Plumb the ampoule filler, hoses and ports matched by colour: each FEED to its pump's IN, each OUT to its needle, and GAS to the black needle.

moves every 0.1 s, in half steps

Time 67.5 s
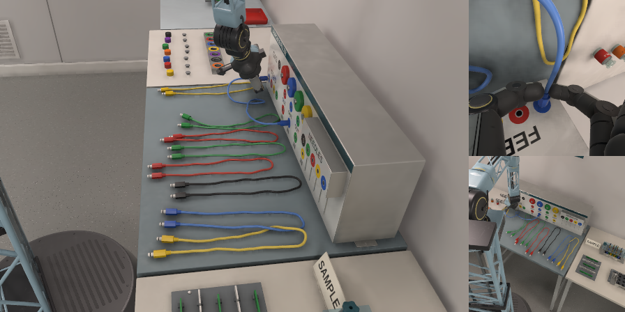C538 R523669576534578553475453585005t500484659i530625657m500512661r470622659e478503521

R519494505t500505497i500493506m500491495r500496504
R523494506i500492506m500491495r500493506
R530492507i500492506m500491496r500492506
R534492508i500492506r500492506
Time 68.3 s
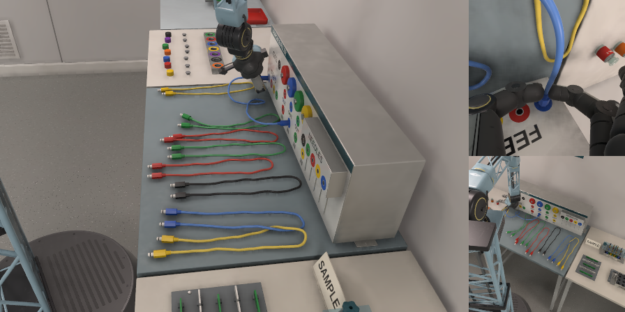C538 R525669576534578552476453585003t500484657i530607670m500511659r470607670e478503520

R507496507i500492505r500494504
R503500504i500491504r500493504
R503500504r500496502
Ri500495502r500499500
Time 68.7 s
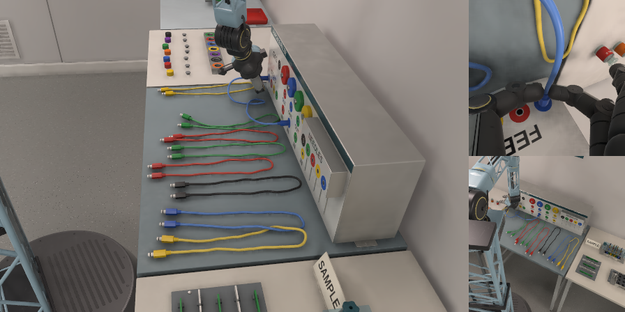C538 R525669576535577553476453585003t500484657i530597675m500511660r470600674e478503521

R505498503r500499500
Rr500497501
hold
Ri500503499m500493497r500501499
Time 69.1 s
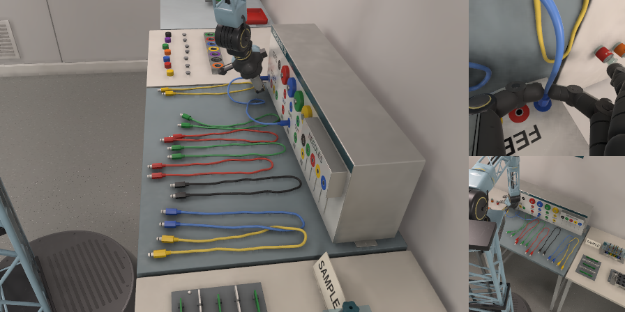C538 R524669576534578553476453585003t500484658i530595676m500511660r470598675e478503521

R502498502t500501499i500514493m500499498r500513492
Rt500498500i500522487m500505500r500520487
Rt500497500i500521487m500506500r500516490
R500500500t500496500i500516489m500506500r500513491
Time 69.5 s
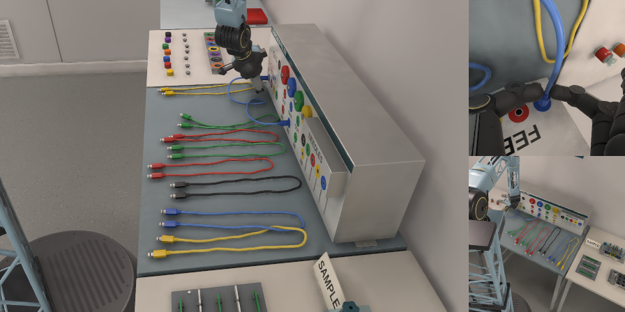C538 R524669576534577553475453585008t500483657i530615665m500514660r470614665e478503521

R496500499t500497501i500510492r500509493
R494500499m500501500r500507494
R494498501
hold
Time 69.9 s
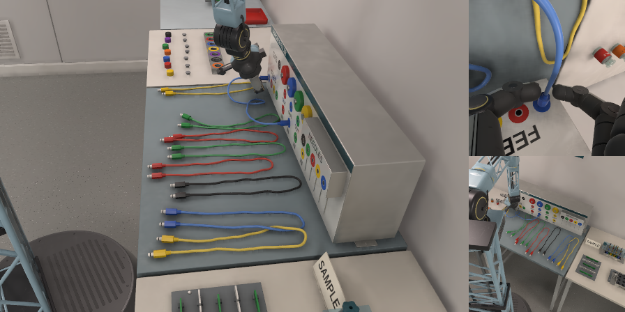C538 R523668576534577553475453585014t500480658i530624658m500517660r470623658e478503521

Rt500501500r500501499
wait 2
R502498500t500502500m500498501
R504496499t500505500m500495501
R504496499m500495500
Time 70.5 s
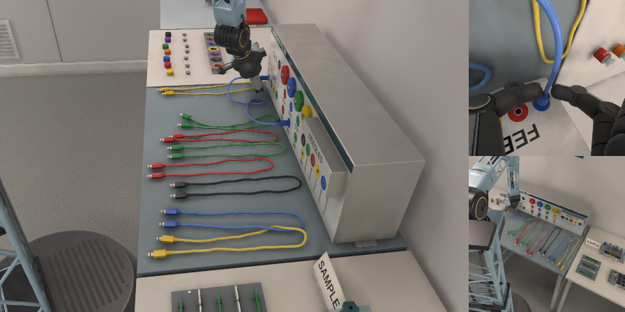C538 R524668576534577553475453585009t500483658i530624657m500515661r470624657e478502521

Rt500505500m500494500
R502504502t500499500m500494500
R505508503t500502498i500499500m500495497r500499501
R507506505t500506496i500496503m500491494r500496504
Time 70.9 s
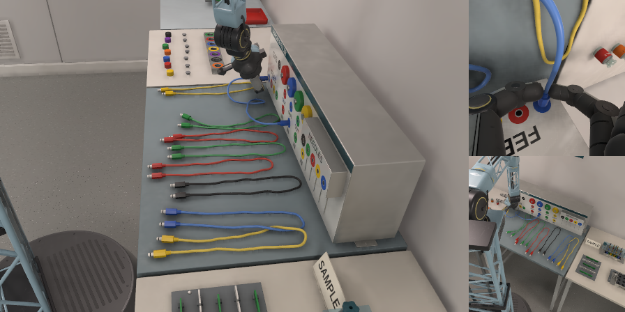C538 R524669576534578553475453585004t500484658i530623658m500511660r470624657e478503521

R511500504t500509495i500493506m500488492r500493506
R517496505i500492506r500492506
R525496505t500507497i500492506r500492506
R534494508i500492506r500492506
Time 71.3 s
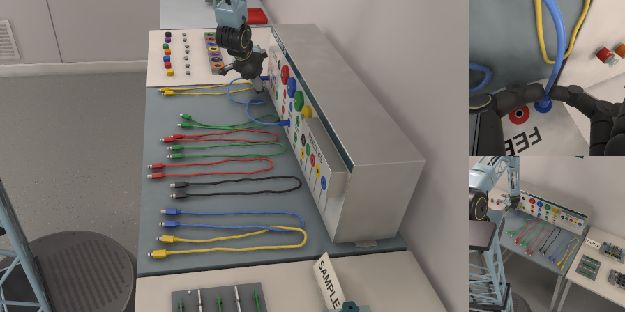C538 R525669576534578553476453585003t500485656i530614665m500511659r470615664e478504520

R538492509i500492505m500489495r500492505
R536492509i500492505r500492505
Ri500492505r500492505
R520492507i500492505r500492505
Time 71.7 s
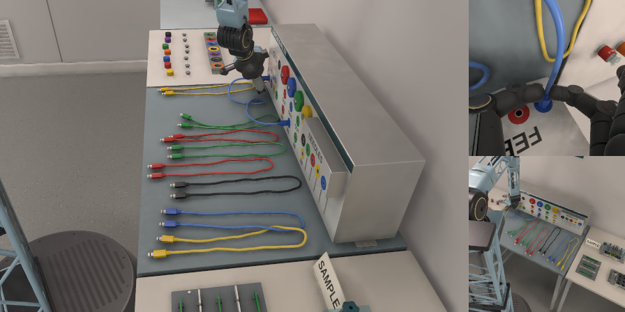C538 R526669576534578552476453585003t500485656i530605671m500511659r470606671e479504520

R506496501i500492505r500492505
R500498500i500493503r500491504
R496500501
R496500501
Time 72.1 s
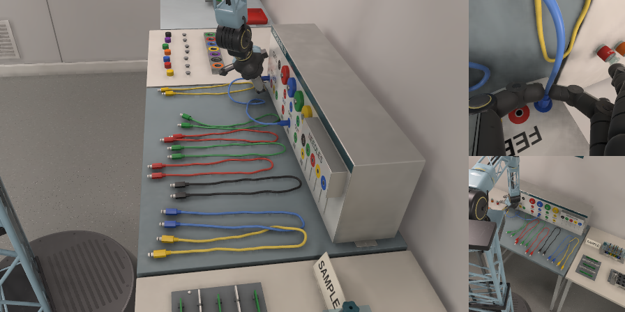C538 R525669576535577553476453585003t500485657i530597675m500511660r470596675e478504521

Rt500507497i500497501r500498501
Rt500506498m500490495
R496500501t500504499m500494497
Rt500503499m500495498
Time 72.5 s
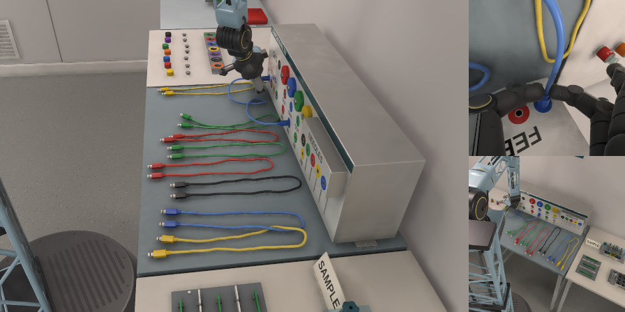C538 R525669576534577553475453585003t500485658i530595676m500511660r470594676e478504521

R498500500t500500499i500508497m500499498r500508496
Rt500494500i500520489m500506499r500517491
Rt500490501i500523487m500511499r500523487
Rt500490501i500518488m500511500r500517489
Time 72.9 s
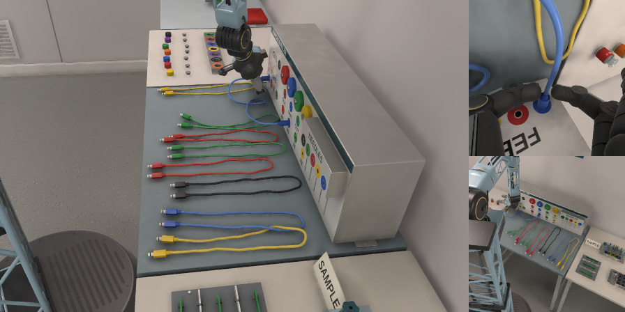C538 R525669577534577553475453585016t500479658i530614665m500518659r470614666e478504521

Rt500494500i500514489r500515488
Ri500508493r500506495
Rr500508493
R500496498
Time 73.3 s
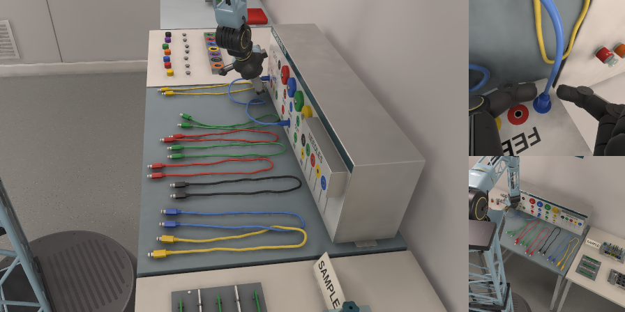C538 R525669577534577553475453585026t500474657i530624657m500524660r470621660e478504521

R494486489
R484470481500502500500r500504496
R466450472501508506500
R446436463503516516500
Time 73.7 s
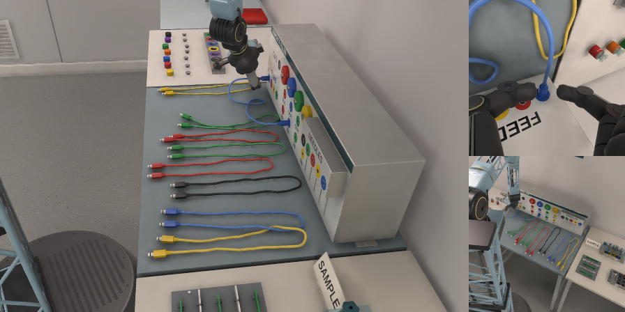C538 R519661572534578552481452585026t500474658i530625657m500524660r470622660e477496520

R428440452504534534500r500504496
R417454446508554551500
R422476441507564560500
R429494436505568560500
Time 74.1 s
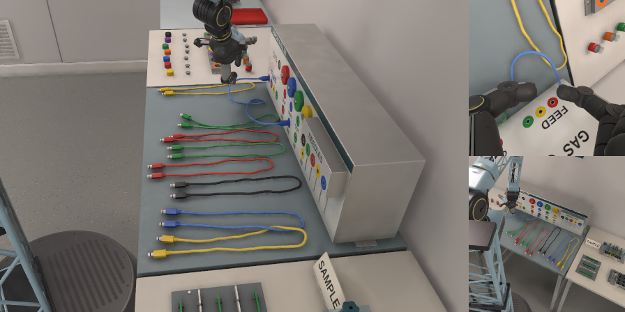C538 R502653559524587544534450580026t500474658i530625657m500524660r470622660e479481506

R439504434501570557500
R443510437498570555500
R446512439496572554500
R450512440493574550500
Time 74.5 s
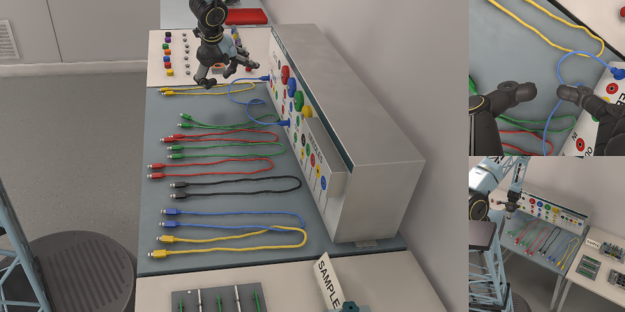C538 R490655545509594533586476546026t500474658i530625657m500524660r470622660e482479491

R450512442488576547500
R449510444486576545500
R451510444481576542500
R452510440479576541500
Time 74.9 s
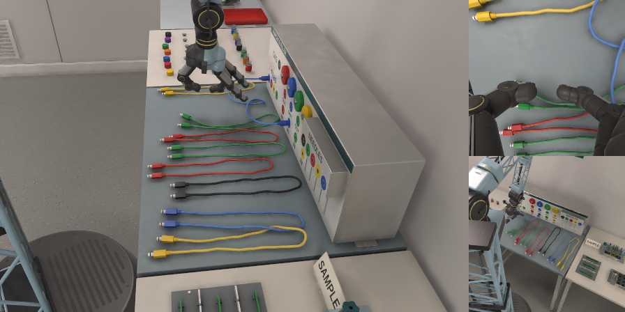C538 R478658532493597522599510490026t500474658i530625657m500524660r470622660e481478489

R451510442476576537500
R448512441472578534500
R448512439467578533500
R445512437465576531500
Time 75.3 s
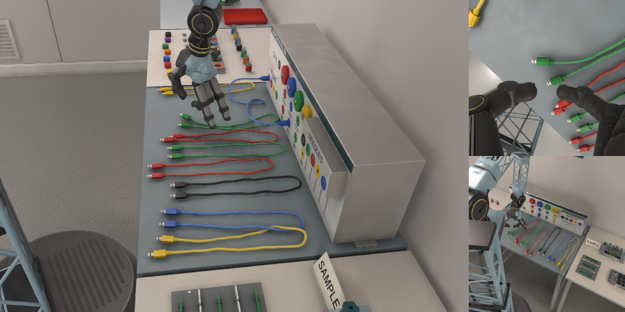C538 R467660519477597510571524434026t500474658i530625657m500524660r470622660e480478498

R443512433462574527500
R440512428458574524500
R437512426457568520500
R438514428460558516500
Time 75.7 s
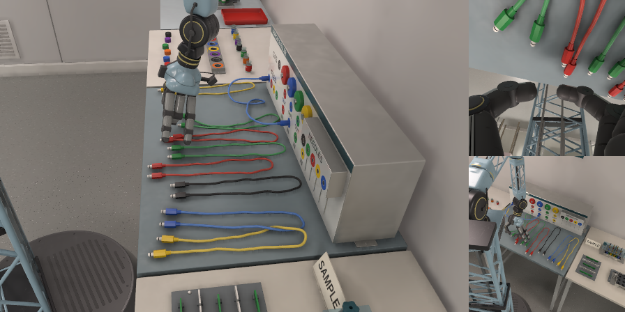C538 R453662503463593499522507403026t500474658i530625657m500524660r470622660e476482514

R450512440472542511500
R465508456481526508500
R483504477
R495502493496502501500
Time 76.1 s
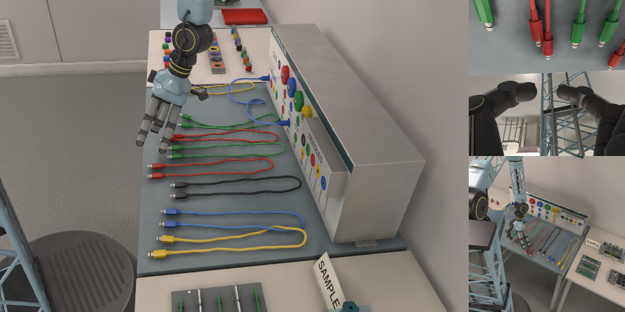C538 R446664495458591495505497400026t500474658i530625657m500524660r470622660e476487519

hold
hold
R496514499500498500500
R489532498500496500500
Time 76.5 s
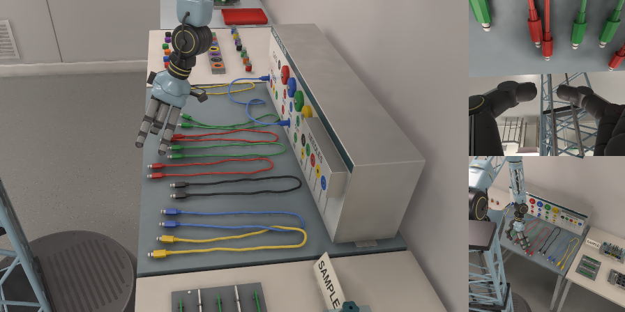C538 R445666495458591494505496400026t500474658i530625657m500524660r470622660e476488519

R487546496500494500500
R491550496500494498500
R495544497500494498500
R504534501500496498500
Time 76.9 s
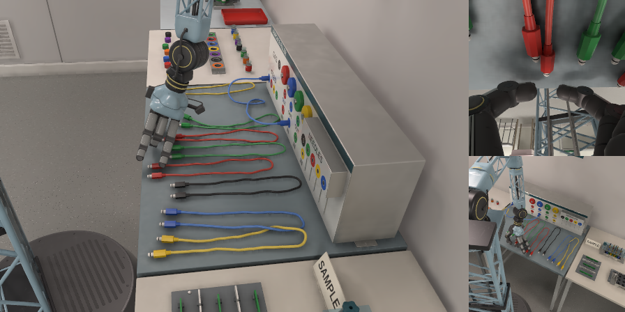C538 R444676494459591492510495401026t500474658i530627655m500524660r470622660e478499519

R517522503500496498500
R531512504i500498502
R545504504i500498502
R549500503i500499501
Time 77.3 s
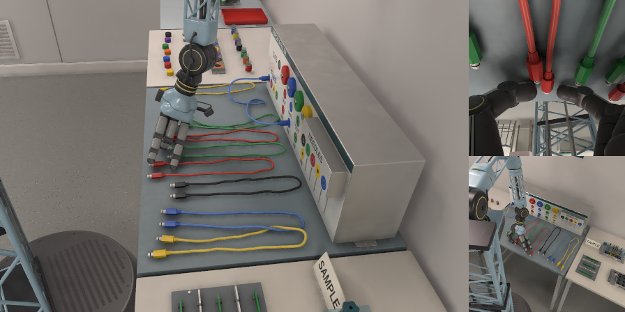C538 R452678495460591491511495401026t500474658i530625656m500524660r470622660e477502522

R542500504
R531500502
R516500501
hold
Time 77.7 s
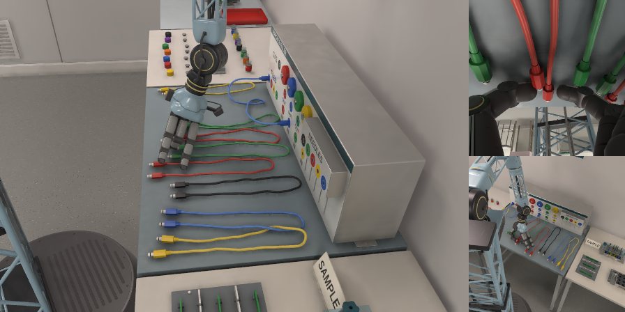C538 R457678496460591491511495401026t500474658i530625657m500524660r470622660e476502524

hold
Ri500499501
hold
R500502500t500503500m500497500r500503497
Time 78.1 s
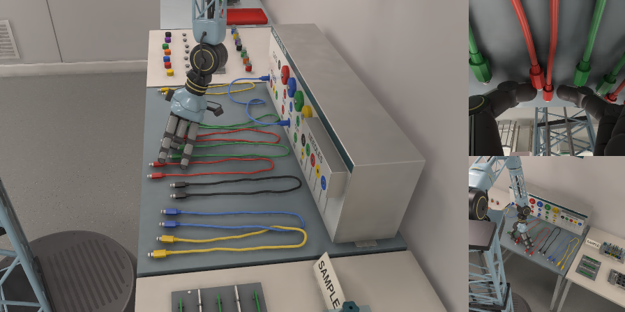C538 R457678495460591491511495401026t500474658i530625657m500524660r470622660e476502524

R502504498501498504500t500505500i500499500m500495500
R504506497i500499500
R504506497500498502500i500499500m500495500
Rt500500499i500499501m500497499r500503497
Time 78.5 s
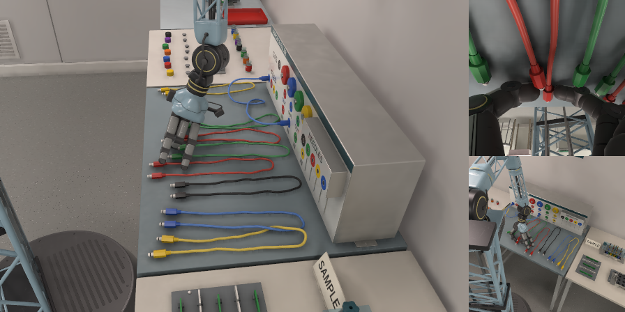C538 R458678495458590491512495401017t500478657i530625656m500519660r470621660e476503525

Rt500507496i500498503m500486492r500501499
Rt500515492i500495504m500475484r500498502
Rt500520488i500493506m500469478r500495504
R500502500i500493506m500472481r500493506
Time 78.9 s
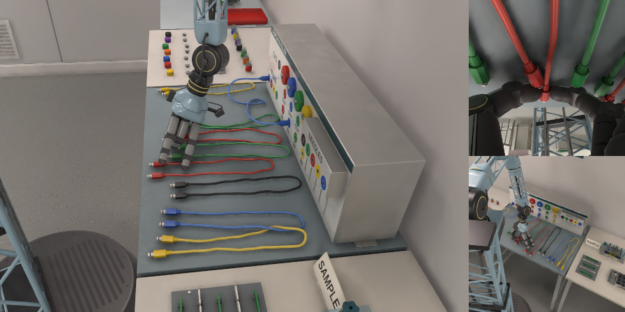C538 R458679495459590490512494401010t500480656i530624657m500514657r470617664e476503526

R500496500t500523487i500493506m500469480r500492506
R500488500t500524486i500493506m500469479r500493505
R498478500t500524485i500492506m500468478
R498480500i500492506r500498501
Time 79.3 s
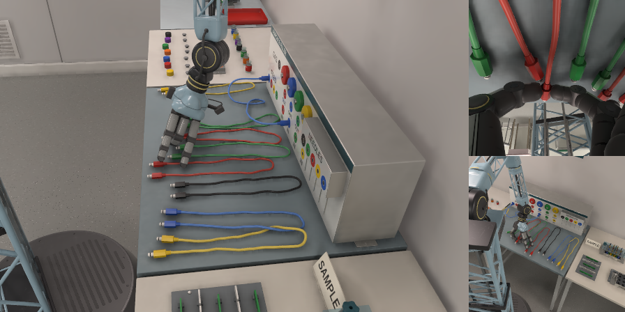C538 R458675495458590491512495401009t500482658i530617663m500514659r470607671e476501525

R500490500t500519487i500492506m500471481r500498501
R500498500t500516489i500492505m500476485r500497502
Rt500514492i500492505m500478488
Rt500512493i500492505m500481490r500503498
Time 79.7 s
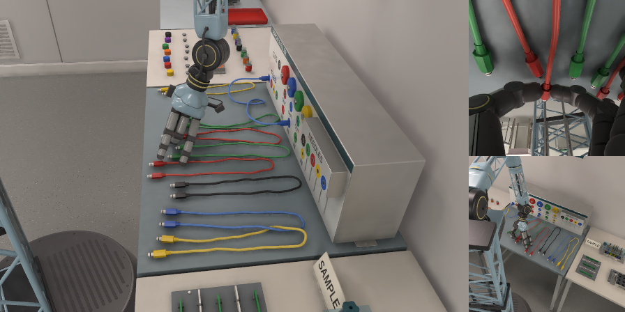C538 R458675495458590491512495401009t500482658i530608669m500514660r470602674e476499525

Ri500492505r500504497
R500492502502498500500t500516490i500492505m500476485r500504497
R503472504504496499500t500519489i500492505m500473482r500505497
R508450509512484498500t500519488i500491504m500472481
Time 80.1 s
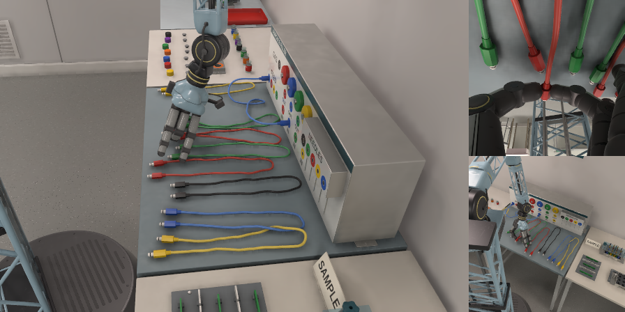C538 R458670496459591491515497401009t500482658i530600674m500514660r470603674e475496524

R515430517525460493500t500516491i500493503m500477486r500504497
R526430530534440487500t500515491m500478487r500502499
R539448544537428483500t500517489i500497501m500474483r500501499
R544468553537424481500t500519487m500471480r500499501
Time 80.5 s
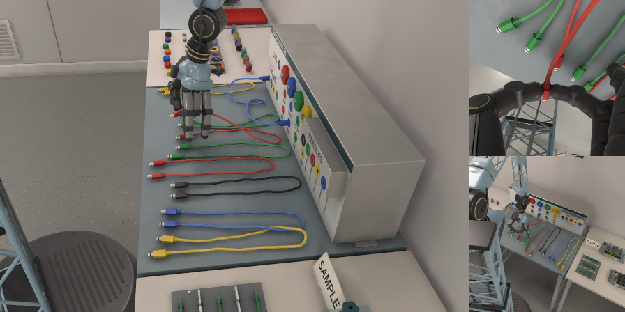C538 R465658504472596499559517421009t500482659i530594676m500514660r470606672e476478511

R545482555537422479500t500522486i500499500m500468477r500499500
R544490553534420477500t500524484i500501500m500465474
R544494549530420474500t500525483m500464472r500501499
R540496550525422471500r500497501
